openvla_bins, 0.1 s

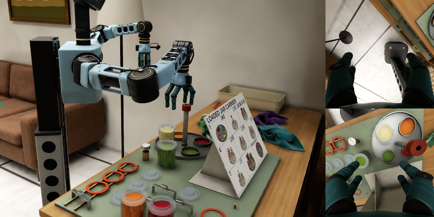R 70 -22 1231, -3 95 31, 73 -19 65, 85, tips 19 -51 131, 19 50 131, -19 51 131, -19 -51 131. L -107 -237 1699, -3 95 31, 19 31 -93, 112, tips 19 66 131, 19 -66 131, -19 -66 131, -19 66 131. Base. Camera 611, 3 -95 -31

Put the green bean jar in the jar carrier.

123 140 123 128 126 128 196 128 128 128 128 128 128 128 128 128 128 128 128 128 128 128 128 128 128 255 128 128 128 128 128 128 128 128 128 128 128 128 128 128 128
